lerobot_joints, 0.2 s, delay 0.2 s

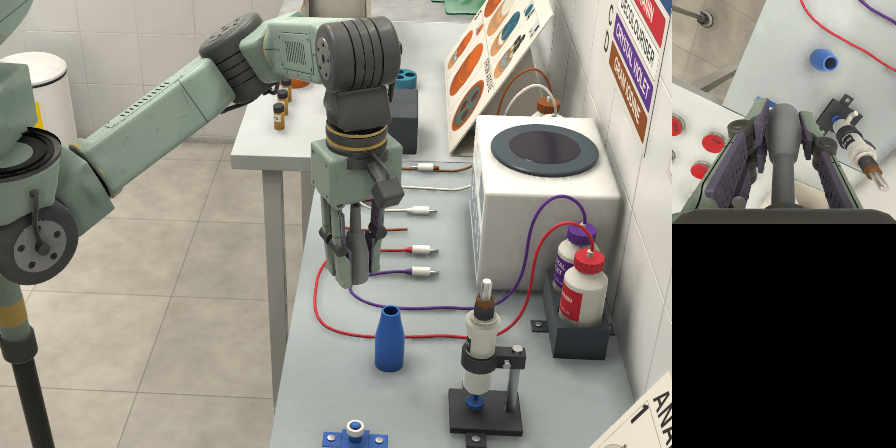R joints -51 110 64 103 63 109 -6, 647 -42 205, 0 0 -100, 83 56 0, 28. Torso joints 582. Base. Camera 769 -941 824, -13 84 -53, 99 16 0
{"j1.pos": -51.0, "j2.pos": 110.3, "j3.pos": 63.9, "j4.pos": 103.3, "j5.pos": 63.0, "j6.pos": 108.8, "j7.pos": -5.6, "grip.pos": 23, "t1.pos": 582.3, "forward.pos": 0.0, "left.pos": 0.0, "turn_left.pos": 0.0}

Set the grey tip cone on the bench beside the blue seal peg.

{"j1.pos": -54.0, "j2.pos": 106.3, "j3.pos": 68.2, "j4.pos": 112.1, "j5.pos": 66.4, "j6.pos": 102.9, "j7.pos": 40.0, "grip.pos": 12, "t1.pos": 582.2, "forward.pos": -0.1, "left.pos": -0.1, "turn_left.pos": 0.0}
